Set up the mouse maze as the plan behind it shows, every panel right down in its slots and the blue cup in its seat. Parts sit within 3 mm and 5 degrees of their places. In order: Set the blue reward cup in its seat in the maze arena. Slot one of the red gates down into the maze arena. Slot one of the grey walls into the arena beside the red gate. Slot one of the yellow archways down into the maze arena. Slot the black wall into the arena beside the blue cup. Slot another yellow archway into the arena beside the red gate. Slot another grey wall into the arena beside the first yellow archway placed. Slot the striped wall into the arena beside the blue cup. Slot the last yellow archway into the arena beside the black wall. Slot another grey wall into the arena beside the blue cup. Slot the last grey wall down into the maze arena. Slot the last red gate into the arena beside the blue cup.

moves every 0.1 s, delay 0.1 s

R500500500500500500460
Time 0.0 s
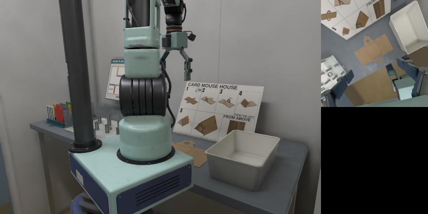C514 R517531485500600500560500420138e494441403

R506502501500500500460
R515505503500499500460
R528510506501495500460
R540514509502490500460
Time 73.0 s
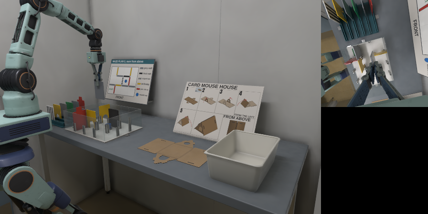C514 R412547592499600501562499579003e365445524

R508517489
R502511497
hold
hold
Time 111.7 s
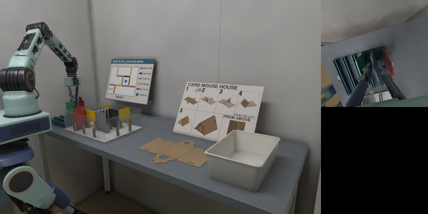C514 R352585643499600501562500579017e344474566

hold
hold
hold
hold
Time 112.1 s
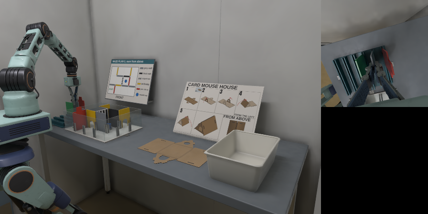C514 R352585643499600501562500579003e344474566

hold
hold
R500490500
R500478500
R500464500
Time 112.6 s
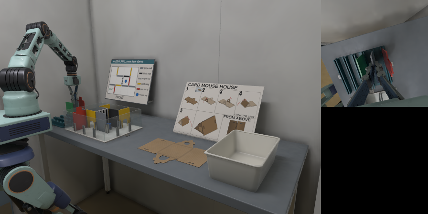C514 R352579643499600501562500579003e344472564

R500454500
R500447500e498486487
R501447499
R504449494
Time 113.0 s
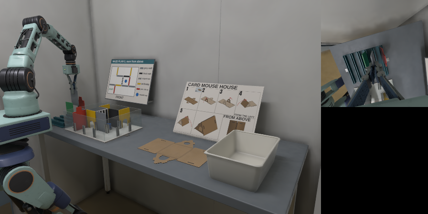C514 R352556643499600501562500579003e344465558

R512455486
R522470474
R529486464
R534495459
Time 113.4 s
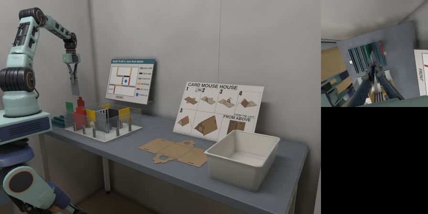C514 R363545631499600501562499579003e348456547

R535498457
R534500458
R533500458
R534499458
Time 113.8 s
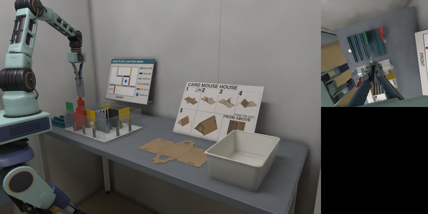C514 R376545615499600501562499579003e353448534

R535499458
R534500458
R533500458
R535499458
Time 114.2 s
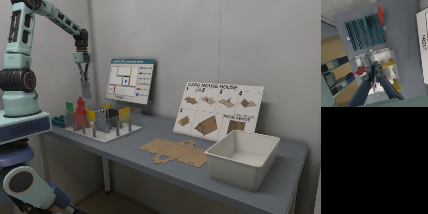C514 R391545597499600501562499579003e356443522

R534499459
R533500459
R534500458
R535500457
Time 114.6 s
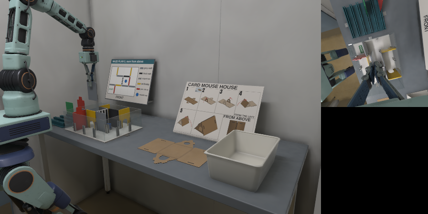C514 R406545579499600501562499579003e358441513

R534500459
R534500458
R533500459
R533500459
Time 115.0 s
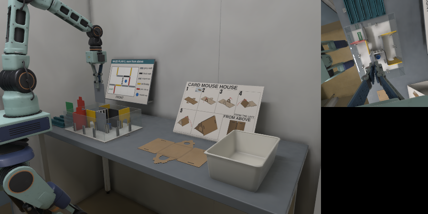C514 R421545561499600501562499579003e360441508

R533501459
R533508460
R529515465e510503511
R518518478
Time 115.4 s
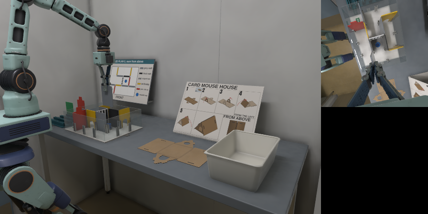C514 R436549543499600501562500579003e364441509

R508517491
R503511497
hold
hold
